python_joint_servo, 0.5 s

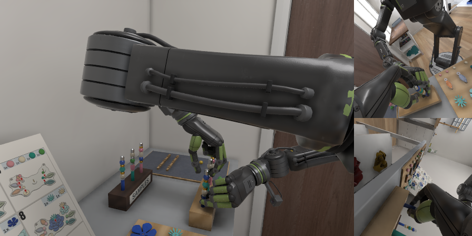R joints 70 -2 -103 68 -15 24 6, 427 279 70, 46 81 -37, -87 50 1, 0, tips 15 37 124, 16 57 125, 7 45 63, -10 43 56, -22 42 51. L joints 102 58 -110 87 133 -81 -93, 431 282 154, -2 2 -100, 41 91 1, 20, tips 14 -29 124, 24 -65 125, 6 -64 125, -10 -39 64, -22 -40 58. Torso joints 472. Base. Camera -65 479 404, 95 -22 -21, -22 -97 3
right.servo_j([1.219, -0.035, -1.803, 1.179, -0.255, 0.414, 0.103])
right.gripper.move(0.000)
right.move_thumb(0.015, 0.037, 0.124)
right.move_index(0.016, 0.057, 0.125)
right.move_middle(0.007, 0.045, 0.063)
right.move_ring(-0.010, 0.043, 0.056)
right.move_little(-0.022, 0.042, 0.051)
left.servo_j([1.772, 1.019, -1.920, 1.523, 2.328, -1.415, -1.615])
left.gripper.move(0.020)
left.move_thumb(0.014, -0.029, 0.124)
left.move_index(0.024, -0.065, 0.125)
left.move_middle(0.006, -0.064, 0.125)
left.move_ring(-0.010, -0.039, 0.064)
left.move_little(-0.022, -0.040, 0.058)
torso.move(0.472)
base.move(0.000, 0.000, 0.000)

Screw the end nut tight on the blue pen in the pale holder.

right.servo_j([1.218, -0.032, -1.802, 1.180, -0.255, 0.416, 0.102])
right.move_thumb(0.017, 0.052, 0.119)
right.move_index(0.019, 0.043, 0.121)
right.move_middle(0.007, 0.044, 0.064)
right.move_ring(-0.011, 0.042, 0.056)
right.move_little(-0.021, 0.041, 0.052)
left.servo_j([1.974, 1.301, -2.101, 1.940, 1.930, -0.840, -0.535])
left.gripper.move(0.021)
left.move_index(0.023, -0.065, 0.125)
left.move_middle(0.006, -0.065, 0.124)
left.move_ring(-0.010, -0.040, 0.066)
left.move_little(-0.022, -0.039, 0.060)
